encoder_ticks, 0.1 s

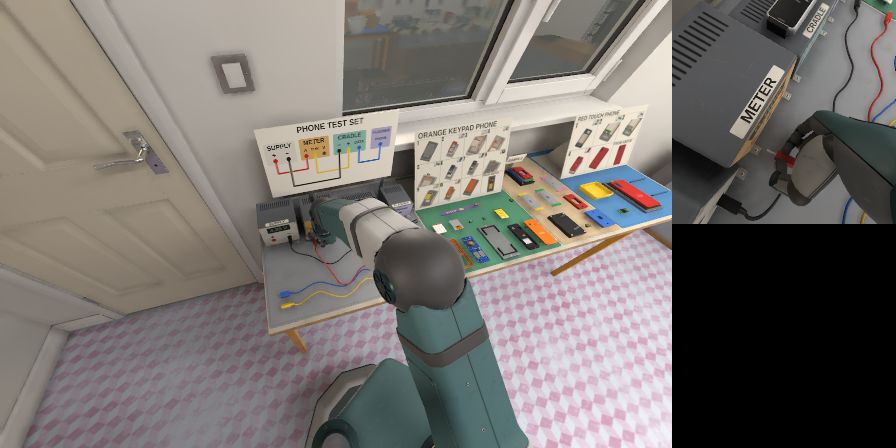R joints -71 43 87 40 112, 235 598 29, -41 52 -75, 65 -41 -64, 2, tips 18 34 107, 19 56 108, 7 45 62. Torso joints 473. Base. Head 46 52. Camera -8 227 696, 43 44 -79, 72 -70 0
1237,2541,3037,2498,3317,2,18,34,107,19,56,108,7,45,62,473,0,0,2048,2571,2640

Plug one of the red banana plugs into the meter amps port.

1237,2539,3041,2498,3317,0,18,39,105,20,52,105,7,44,63,473,0,0,2048,2571,2640
